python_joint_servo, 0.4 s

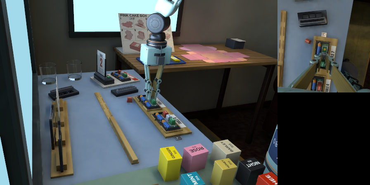R joints 27 38 118 0 23 44, 627 -302 920, 0 0 -100, -95 -32 0, 15. Torso joints 163. Base. Camera 771 753 1402, -7 -91 -41, -100 5 7
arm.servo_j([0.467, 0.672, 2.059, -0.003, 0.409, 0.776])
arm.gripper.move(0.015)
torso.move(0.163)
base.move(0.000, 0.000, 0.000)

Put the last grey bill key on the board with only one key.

arm.servo_j([0.467, 0.673, 2.058, -0.002, 0.410, 0.776])
arm.gripper.move(0.026)
